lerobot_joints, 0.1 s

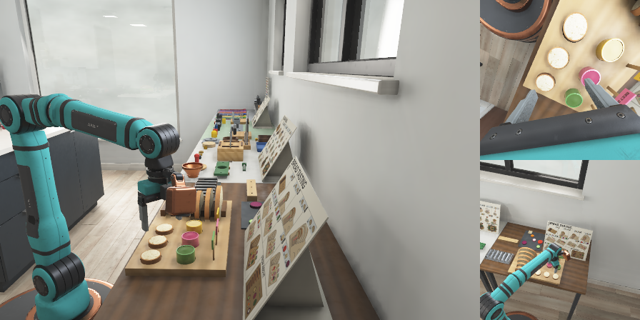R joints 47 -8 107 0 83 22, 406 -369 116, -1 1 -100, 93 37 -1, 92. Base. Camera 318 -1196 520, 34 90 -27, 94 -35 1
{"j1.pos": 46.9, "j2.pos": -8.4, "j3.pos": 106.7, "j4.pos": 0.0, "j5.pos": 82.6, "j6.pos": 21.6, "grip.pos": 83, "forward.pos": 0.0, "left.pos": 0.0, "turn_left.pos": 0.0}

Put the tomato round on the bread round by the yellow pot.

{"j1.pos": 40.9, "j2.pos": -6.9, "j3.pos": 103.6, "j4.pos": 0.4, "j5.pos": 85.6, "j6.pos": 14.8, "grip.pos": 83, "forward.pos": 0.0, "left.pos": 0.0, "turn_left.pos": 0.0}
